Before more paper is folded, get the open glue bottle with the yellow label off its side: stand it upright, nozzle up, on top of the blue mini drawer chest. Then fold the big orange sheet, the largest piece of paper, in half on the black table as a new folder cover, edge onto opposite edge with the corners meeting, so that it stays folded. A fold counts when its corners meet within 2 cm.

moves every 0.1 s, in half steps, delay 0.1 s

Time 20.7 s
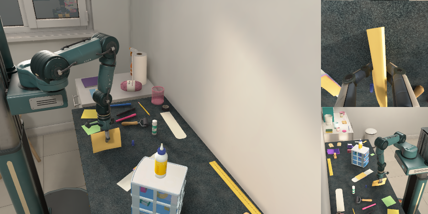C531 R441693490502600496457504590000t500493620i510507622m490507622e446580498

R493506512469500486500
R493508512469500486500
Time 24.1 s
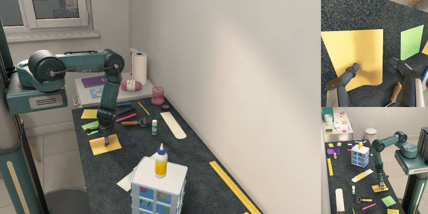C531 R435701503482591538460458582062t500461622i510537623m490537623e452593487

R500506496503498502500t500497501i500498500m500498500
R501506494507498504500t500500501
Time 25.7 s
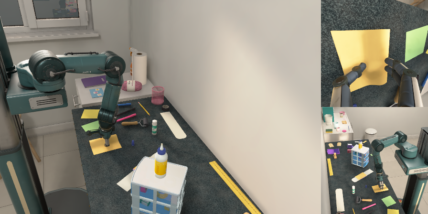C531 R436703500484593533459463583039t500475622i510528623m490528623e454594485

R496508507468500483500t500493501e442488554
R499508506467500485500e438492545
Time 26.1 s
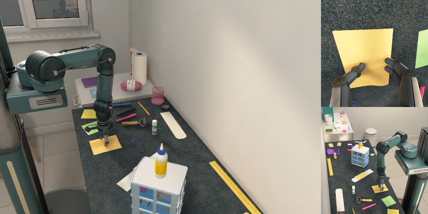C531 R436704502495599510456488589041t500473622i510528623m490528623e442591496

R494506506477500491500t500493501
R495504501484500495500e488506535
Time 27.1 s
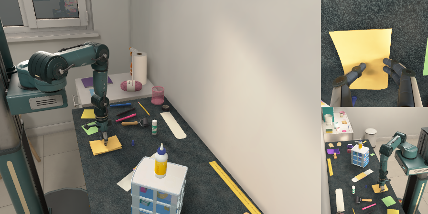C531 R435705502502600495456505590034t500475621i510523622m490524622e434591504

R496474502478502489500t500499501i500502501m500501501
R498472508469502486500t500497501i500504501m500504501
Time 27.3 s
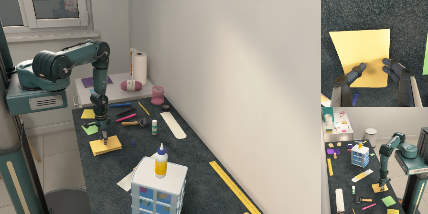C531 R435702502505599491457510590033t500475622i510523622m490523622e434589508

R499474509464502483500e478500636
R505476512465502484500t500498500
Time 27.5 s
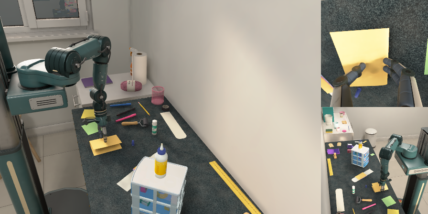C531 R436700503510597479458523588037t500474622i510525623m490525623e434588521

R529482515477500488500
R550494518488500493500
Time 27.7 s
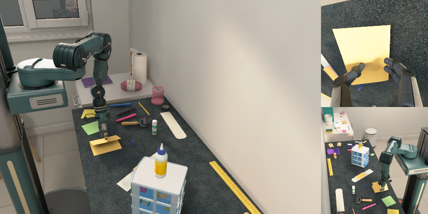C531 R437697504515593468460536585040t500473622i510526623m490526623e432588535

R548508513
R531520507
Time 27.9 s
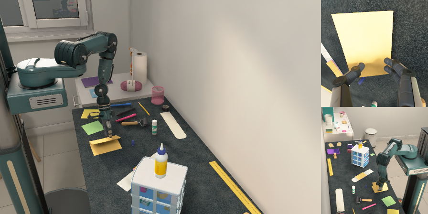C531 R443697506516592465461539584040t500472622i510526623m490527623e438589539

R512526503
R501526503
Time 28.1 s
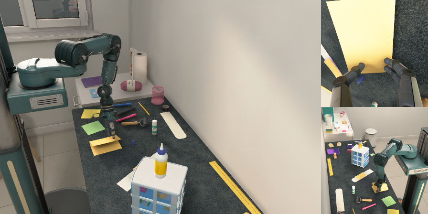C531 R445700507516592465461539584040t500472622i510526623m490527623e442591539

R497522501
R498512499
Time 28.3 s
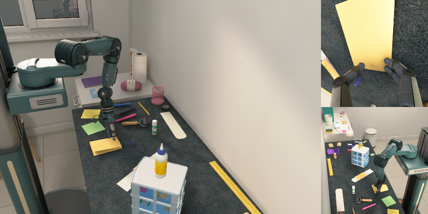C531 R445702507517592464461539583040t500472622i510526623m490527623e442594539

R500498500
R499486497i500502500
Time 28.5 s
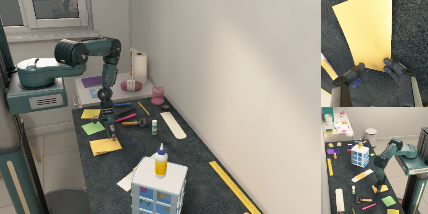C531 R445703508517592465461539584039t500472622i510525623m490525623e442595539

R494470494
R485462491
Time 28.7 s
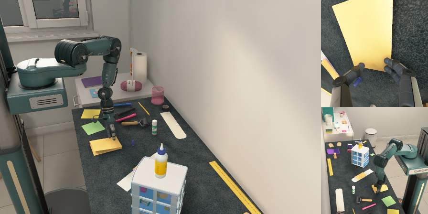C531 R445701507517592465461539584040t500472622i510526623m490527623e442594539

R458472480
R433488467
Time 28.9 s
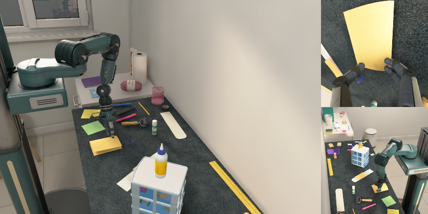C531 R443697507517592465461539584040t500472622i510527623m490527623e441590540

R421498457e395504489
R422502458
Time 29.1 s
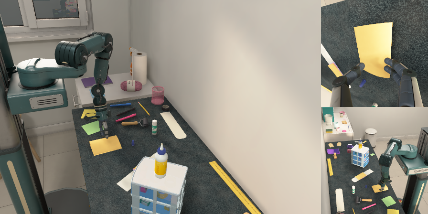C531 R435697503517592465461539583040t500472622i510527623m490527623e433590541

R441510470
R465518484
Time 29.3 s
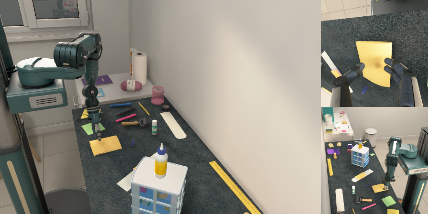C531 R428697499517592465461539584040t500472622i510527623m490527623e421590538

R485526494
R496528500
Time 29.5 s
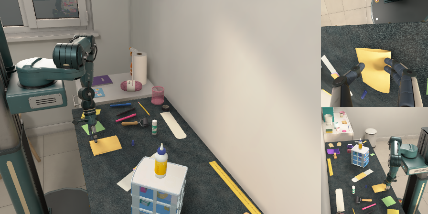C531 R425699498517592465461539584040t500472622i510527623m490527623e415592536

R500522500
R498514499
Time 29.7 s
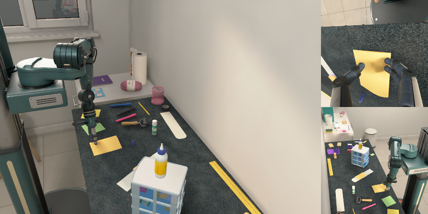C531 R425702498517592465461539583040t500472622i510527623m490527623e414595536

R498506499
hold
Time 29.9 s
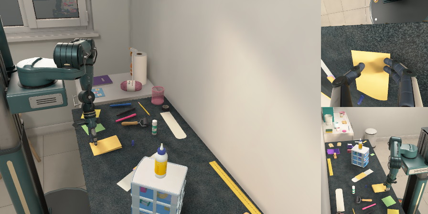C531 R424703498517592465461539584039t500472622i510525622m490525623e414596536

R500504496i500502501m500503501
hold
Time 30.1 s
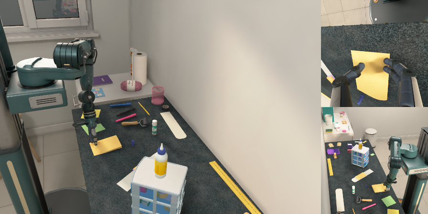C531 R424703498517592465461539584038t500472622i510525622m490525622e414596536

Ri500503502m500504501
hold
R500498496i500504502m500505501
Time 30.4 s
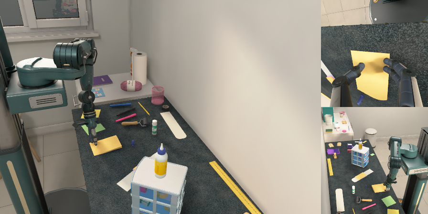C531 R424703498516592465461538584038t500472622i510525622m490525622e414596535

R500488496
R501470498498500499500t500497500i500508501m500508501
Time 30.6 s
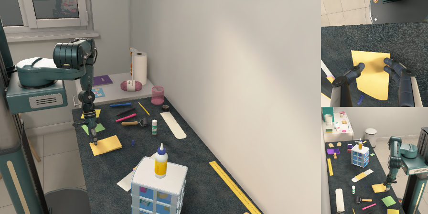C531 R424703498516592465461539584040t500472622i510526624m490527623e414596535

R503448499497500498500i500504500m500503500
R508430502492500498500t500492500i500507499m500506500
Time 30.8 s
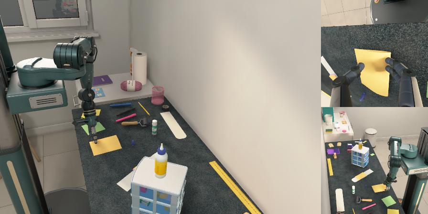C531 R425699498517592464462539584045t500471622i510530624m490531624e414594536

R516414507485500494500t500485500i500513499m500512499
R521406512482500491500t500492500i500506499m500506500
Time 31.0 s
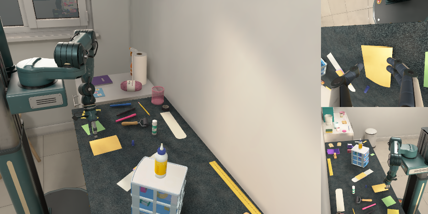C531 R426691498517591461462542582052t500467622i510533624m490533624e415587539

R522404513481500489500t500488500i500511500m500511500e526432566
R519416507483500490500t500495500i500505500m500506500e526440543
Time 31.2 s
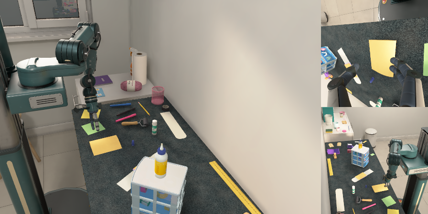C531 R428681500520587456464549579065t500460622i510539623m490539623e418580547

R512436500485498494500t500488500i500512500m500513500e519454527
R507462497490498497500t500482500i500518500m500518500e509472512
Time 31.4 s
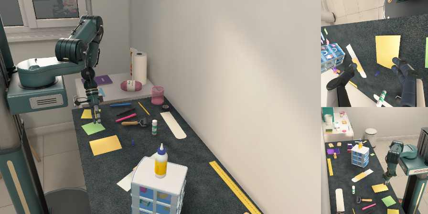C531 R431672501523584451465554576075t500455623i510544624m490544624e421573551

R502484497t500483500i500517500m500517500e501490505
Ri500511499m500510499
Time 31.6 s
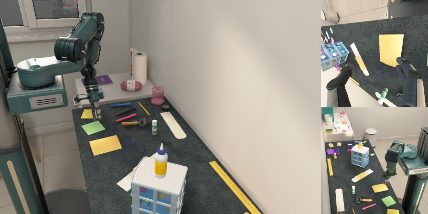C531 R431669501524582449465557575099t500443623i510556624m490556624e422570552

Rt500496499
hold
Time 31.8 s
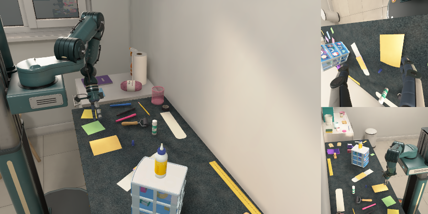C531 R431669501524582448465557574106t500437623i510562623m490562623e422570553

hold
hold
R498500496
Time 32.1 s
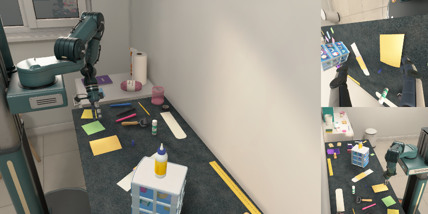C531 R431669501524582448465557574106t500437622i510563623m490562623e422570553

hold
R498498496
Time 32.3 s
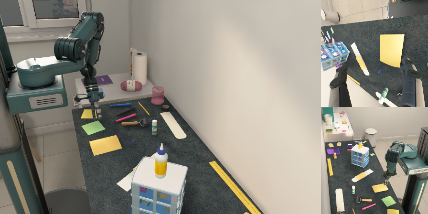C531 R431669501524582448465557574106t500436622i510563623m490562623e422570553

hold
hold
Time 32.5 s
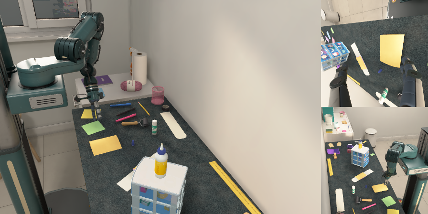C531 R431669501524582448465557574106t500436622i510563623m490562623e422570553

hold
hold
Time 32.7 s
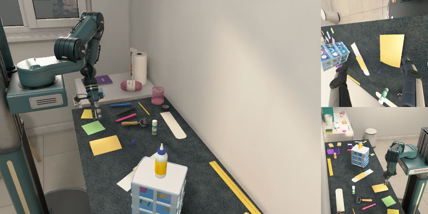C531 R431669501524582448465557574106t500436622i510563623m490562623e422570553

hold
hold
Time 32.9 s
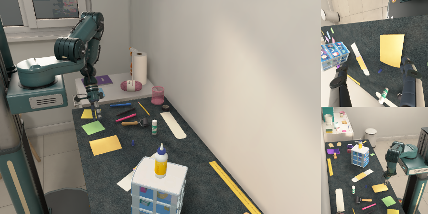C531 R431669501524582448465557574106t500436622i510563623m490562623e422570553

hold
hold
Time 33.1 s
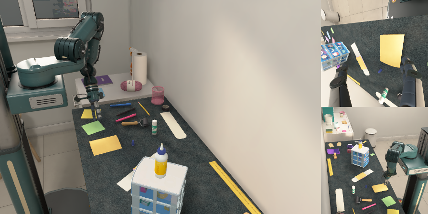C531 R431669501524582448465557574106t500436622i510563623m490562623e422570553

done
